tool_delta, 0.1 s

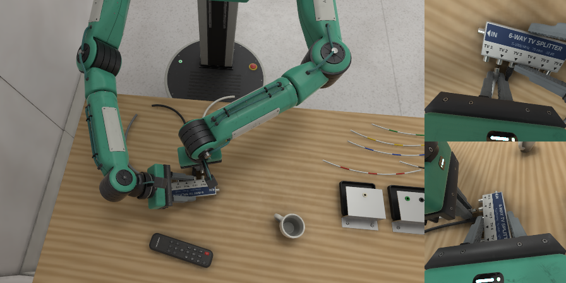R -63 811 183, 79 61 9, 11 0 -99, 49. L -32 821 253, 1 100 0, -99 0 -17, 11. Camera 838, 0 93 37, 100 0 0

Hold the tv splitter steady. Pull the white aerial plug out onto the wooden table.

R499501500499500500490 L493500499500499500489
